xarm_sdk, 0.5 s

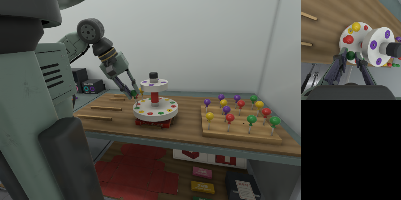R 546 -104 153, 23 -38 -90, 11 -91 41, 24. Base. Camera 6 -255 335, 92 14 -38, 12 -99 -6
arm.set_servo_cartesian([545.9, -104.5, 152.9, 155.4, -9.7, 11.4])
arm.set_gripper_position(169)
base.move(0.0, 0.0, 0.0)

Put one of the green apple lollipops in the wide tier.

arm.set_servo_cartesian([546.8, -106.1, 140.7, 156.7, -9.3, 11.2])
arm.set_gripper_position(149)
